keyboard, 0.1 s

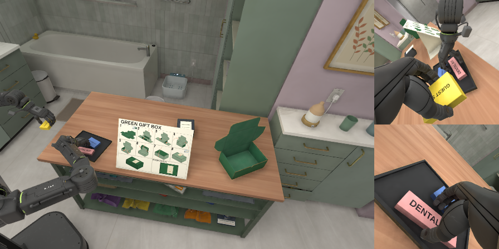R -566 1041 803, 1 100 5, 19 -5 98, 47, tips 13 9 105, 17 69 106, 4 69 105, -10 69 102, -23 71 92. L -742 901 860, 14 99 -2, -98 14 12, 45, tips 13 -6 105, 18 -64 106, 3 -64 105, -11 -64 102, -23 -60 92. Base. Camera 1074, 5 70 71, 100 -8 0

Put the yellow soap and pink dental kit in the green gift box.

R> f2 x1 L> x15
